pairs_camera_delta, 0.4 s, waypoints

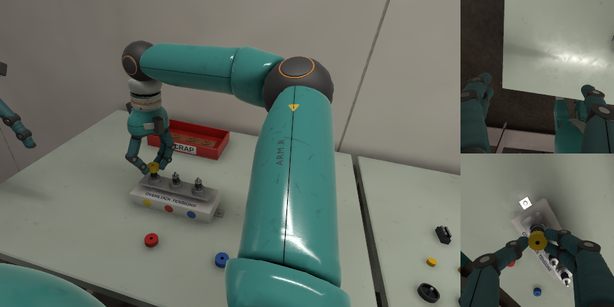R -180 26 632, -8 83 55, 69 -35 64, 20, tips 0 -20 146, 12 18 146, -12 16 146. L -474 -34 548, -6 84 55, 99 14 -9, 126, tips 0 75 145, 12 -74 147, -12 -74 147. Base. Camera 482, 6 -83 -55

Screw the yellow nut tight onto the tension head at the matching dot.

R: position x=+1 y=-12 z=-9 rotation rx=+0.0 ry=-0.5 rz=-0.4 grip=+15 thumb thumb_x=+0 thumb_y=-7 thumb_z=-1 index index_x=+0 index_y=+7 index_z=+0 middle middle_x=+0 middle_y=+9 middle_z=+0 | L: position x=+0 y=+0 z=+0 | base forward=+0 left=+0 turn_left=+0.0
